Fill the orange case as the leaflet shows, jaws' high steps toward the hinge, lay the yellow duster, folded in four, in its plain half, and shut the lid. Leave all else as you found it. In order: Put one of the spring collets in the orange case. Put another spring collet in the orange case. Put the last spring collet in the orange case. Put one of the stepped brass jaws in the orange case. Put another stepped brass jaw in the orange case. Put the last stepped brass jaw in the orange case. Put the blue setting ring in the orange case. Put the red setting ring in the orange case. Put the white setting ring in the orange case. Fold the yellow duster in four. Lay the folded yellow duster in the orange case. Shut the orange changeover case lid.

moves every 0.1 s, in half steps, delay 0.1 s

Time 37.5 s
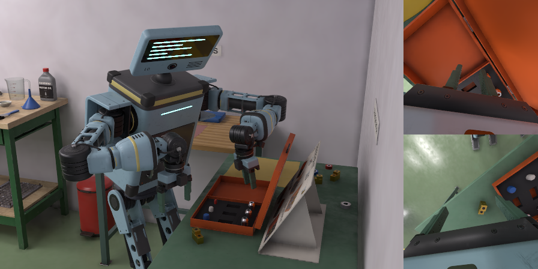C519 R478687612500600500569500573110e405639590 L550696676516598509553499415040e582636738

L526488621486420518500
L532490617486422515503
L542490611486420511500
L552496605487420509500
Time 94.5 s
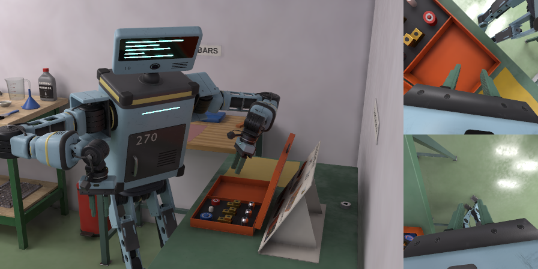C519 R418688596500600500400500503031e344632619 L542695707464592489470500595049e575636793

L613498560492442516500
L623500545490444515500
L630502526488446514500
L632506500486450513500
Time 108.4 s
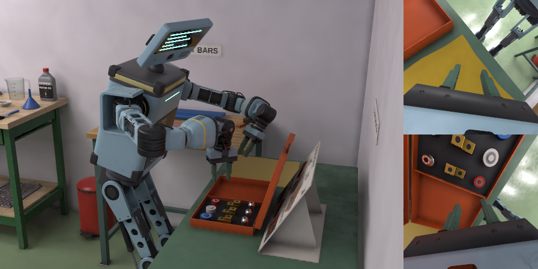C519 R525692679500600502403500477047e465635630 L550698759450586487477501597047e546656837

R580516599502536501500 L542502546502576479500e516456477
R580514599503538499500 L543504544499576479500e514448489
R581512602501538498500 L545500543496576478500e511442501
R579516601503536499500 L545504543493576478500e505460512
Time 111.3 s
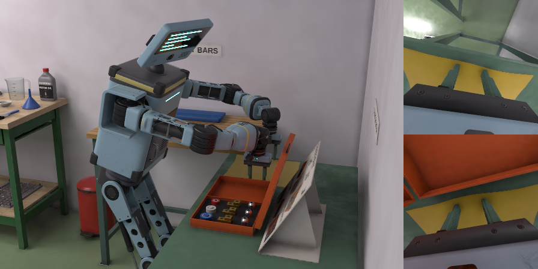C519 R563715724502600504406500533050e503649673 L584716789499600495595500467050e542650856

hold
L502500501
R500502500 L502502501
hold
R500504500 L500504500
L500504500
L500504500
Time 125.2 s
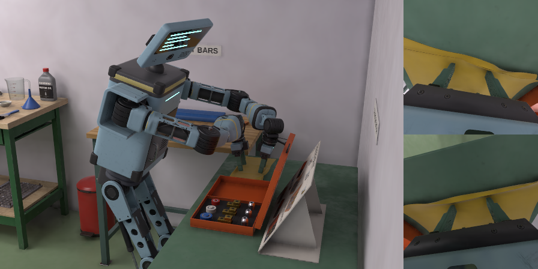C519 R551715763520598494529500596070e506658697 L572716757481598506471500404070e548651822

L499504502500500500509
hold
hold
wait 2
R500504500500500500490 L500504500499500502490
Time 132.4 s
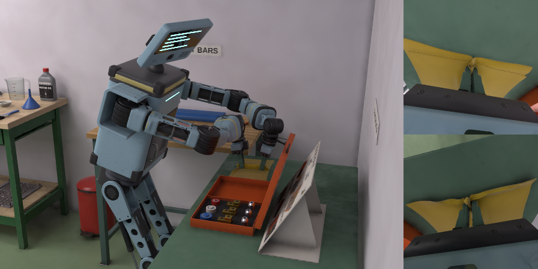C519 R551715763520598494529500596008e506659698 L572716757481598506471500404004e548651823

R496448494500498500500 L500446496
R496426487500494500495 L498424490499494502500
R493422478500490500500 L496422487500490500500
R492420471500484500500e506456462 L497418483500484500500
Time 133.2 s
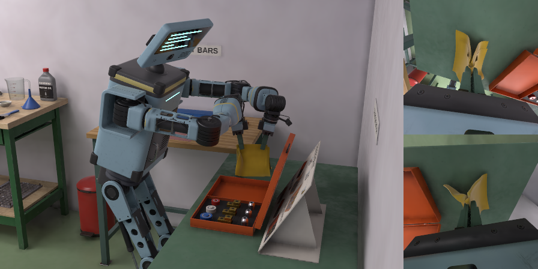C519 R548684751521598498508500600003e507643683 L571685750479598502493500400003e550637820

R492446467500480500500 L495444484499480502500
R496470482499488502500 L498468490
L499490497500496500500
L502502501
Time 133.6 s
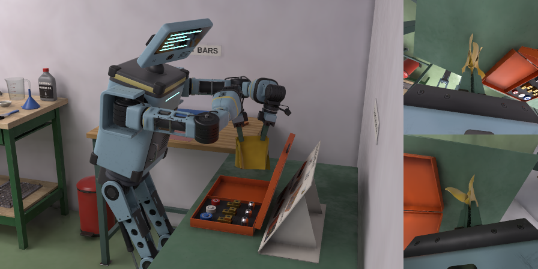C519 R547677747521598500498500600003e506640678 L570677748479598500502500400003e550634819

R500500500
hold
R499498488500494500500 L499498493500494500500
R499490454498474499500 L498490474498476499500
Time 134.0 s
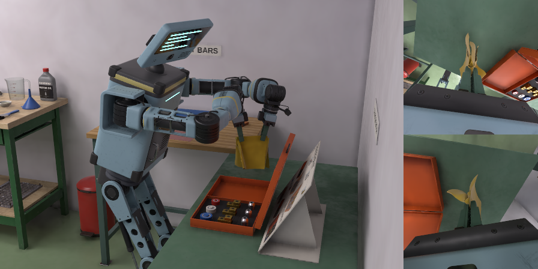C519 R547676746521598500497501600003e506640677 L570677748479598499504500400003e550634818

R498482416496454500500 L495482453495456497500
R500480390494442499500 L490480436493442496500e499488484
R503484380492436498500 L486482430492436498500e497488479
R509488377493436496500 L487486424491434495500e497492471
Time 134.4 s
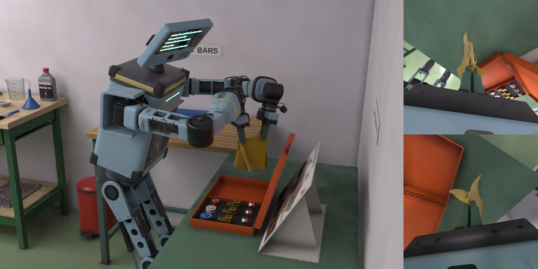C519 R547672724522597505457505590003e497638658 L568673735483598487542495410003e550632814

R516492376491438495500 L488492418491436495500e494494463
R519500375490442493500 L491500412492442494500
R525500376491444491500 L493500409491446491500
R527504377491446491500 L492504406492446489500
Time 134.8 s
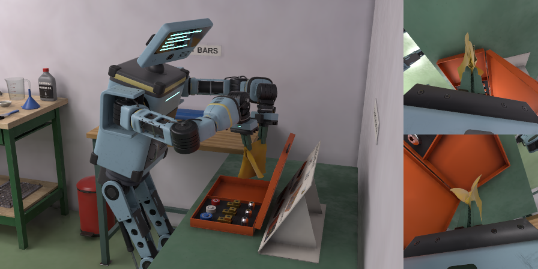C519 R551671698524597509423513563003e484638643 L565672716497597476577487437003e548631804

R528508384492450489500 L495508408495448488500
R529518398493456487500e460504468 L502516416495456488500
R534530416493464487500e472508479 L509530430495464488500
R534544448495480488500e486518493 L520546456495478488500
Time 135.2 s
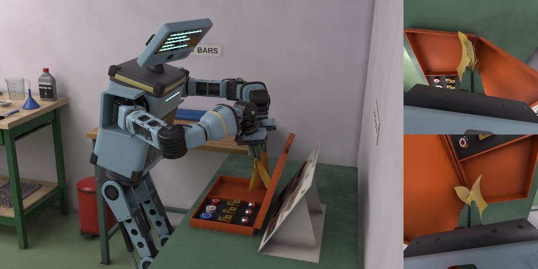C519 R558675675528595513409523534003e475639636 L565675698513595473592478466003e543631789

R520554479496492491500e490524497 L517554484497492489500
R487552503496498491500 L490554506498498490500
R456548516497500492500 L460550518500500491500e514518530
R441540519497500492500 L443540523500500491500e515512532
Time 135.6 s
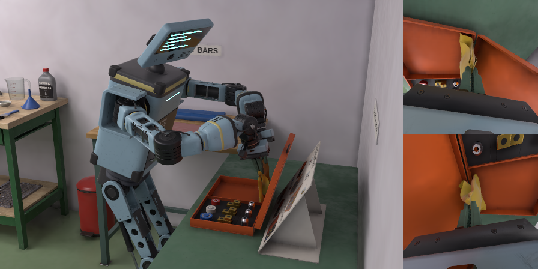C519 R556686674534593512409529530003e469645633 L563686697521593471591470471003e543636790

R435540521496500494500 L438540525499500493500e511514531
R437540522496500494500 L438542525499500493500
R437544522498500495500 L442546526501500494500
R438548520498502495500 L443550525501500494500
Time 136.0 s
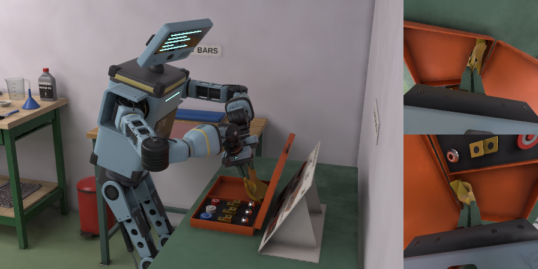C519 R543695678539592510411535529003e459649629 L549695701526591469589465471003e545639795

R441548519498502495500 L444550521501500494500
R443550520498500495500 L446552522501500494500
R443550518498500495500 L448550523500502496500
R449546517 L452548520500502496500
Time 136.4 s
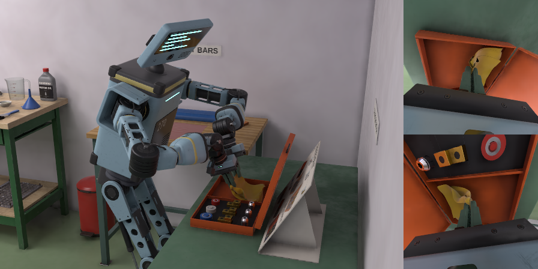C519 R530705682543590509413539529003e450653626 L537705705529590468588461471003e544645796

R459538515499500497500 L462540517500500496500
R476522508 L478524511
hold
hold
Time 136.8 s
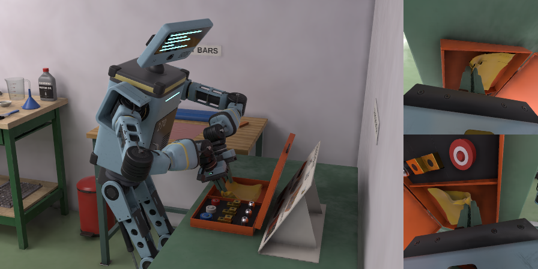C519 R525710684544589508413541528003e446655626 L532710706531589467587459472003e544649796

R500504500497502501525 L502504505503500499524
R499502502 L501502507503498499500
R491478504 L495478509e503480499
R487450504501500503516 L489450508504500502532
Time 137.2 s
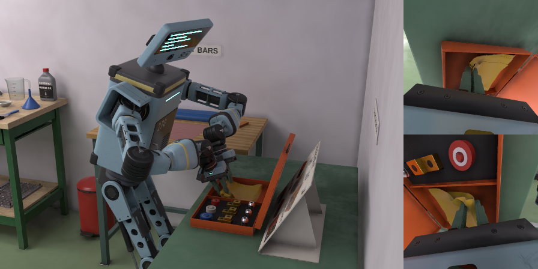C519 R524709684544589507413541528028e446654626 L532709707532589468587459472003e544647796

R494430499503500511500 L497428505506502510500
R505426491505500521509 L511426505508500520539
R519428485507500526500e539460502 L525428504509500527500
R524438483508500529500 L530440502509500527500
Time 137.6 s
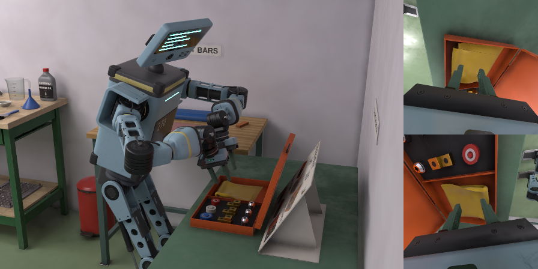C519 R525693682533594510409528530045e450647625 L533693709520594473591472470045e546639798

R517462489506500519500 L520462501505500516500
L504486500502500505500
hold
hold
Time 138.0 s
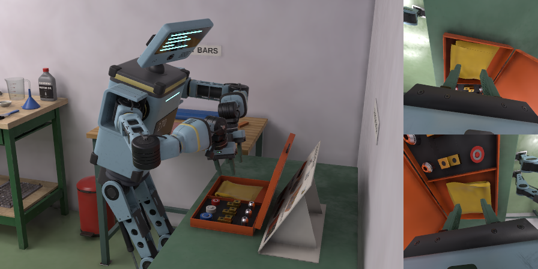C519 R526688681525596513407520530045e454644626 L536688709513596476593480470045e546637798

hold
hold
R513486488495524511500 L506496532504502502500
R525470477491550522500 L512492569509502505500
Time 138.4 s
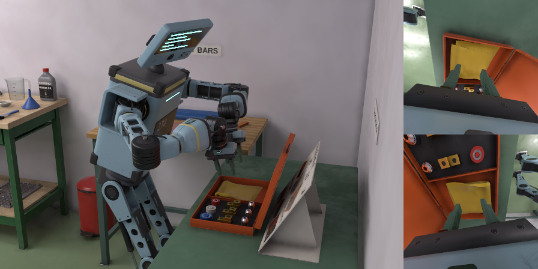C519 R527687680523597510409517537045e456644627 L536688711512596477593481469045e547637800

R533460474490564529500 L521488605512502506500e519484582
R533460474493568532500 L524488625514502507500e517482599
R534458473497572532500 L524486633516500508500e511486607
R533458474502574532500e560460533 L521486634518500509500e504488607
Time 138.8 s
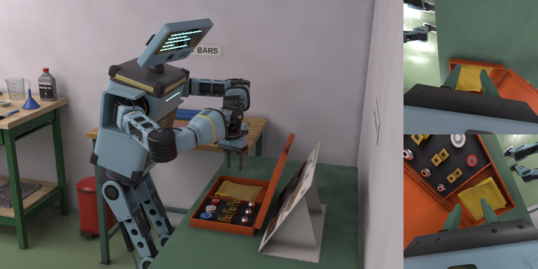C519 R535679674502600500436501577045e471639633 L541685736507599486594489467045e550634821

R534456477506574532500e550446530 L522486633518502509500e496486606
R535456480509574531500e543442531 L522488628518502509500e489488600
R537456481512576529500e535446529 L518488606514500507500e486490580
R539454482519578525500e529464526 L513492576511500505500e488492559
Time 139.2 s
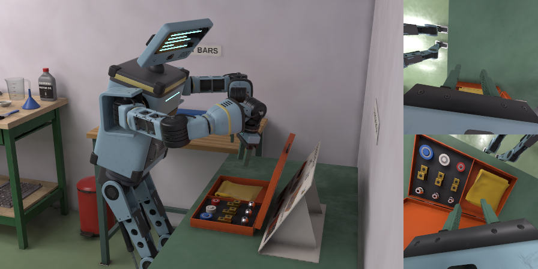C519 R542669670481597513489485598045e481627640 L545683763501600497594498466045e548632842

R539452482523578521500e525482522 L507496539
R540452482524578519500e518490518 L503498513
R544450484526580515500e512492513
R545452487528582512500e504496502
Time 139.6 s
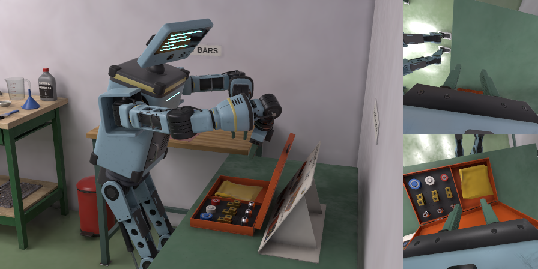C519 R551658666483589543549470582045e485624644 L546682768500600500594500465045e547631846

R546450485530582507500e488498487
R549452483532582503500e476502477
R554452478531584500500e464510468
R559458476529584497500
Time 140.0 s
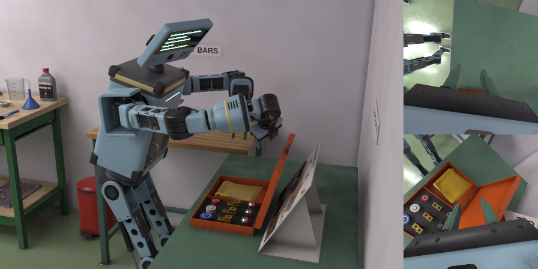C519 R562647662515576564586459529045e481624640 L546682768500600500594500465045e547631846

R566476471529584492500 L500500500
R573496468525576490500
R561526473515550492500
R547548483505524494500
